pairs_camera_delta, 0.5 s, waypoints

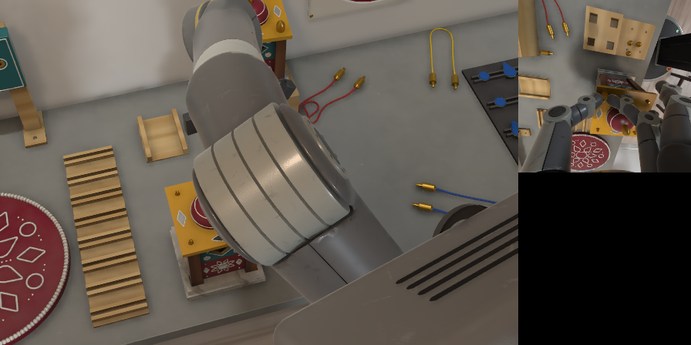R -40 -3 1143, 2 61 79, 40 72 -57, 6, tips 0 -15 175, 30 95 176, 0 14 177, -30 95 176. Base. Camera 1931, 1 -57 -82

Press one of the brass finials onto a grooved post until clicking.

position x=+0 y=-2 z=-1 rotation rx=+0.3 ry=-0.3 rz=-0.7 grip=-6 thumb thumb_x=+0 thumb_y=+13 thumb_z=-5 index index_x=+0 index_y=+0 index_z=+0 middle middle_x=+0 middle_y=-20 middle_z=-9 ring ring_x=+0 ring_y=+0 ring_z=+0 | base forward=+1 left=+0 turn_left=+0.0
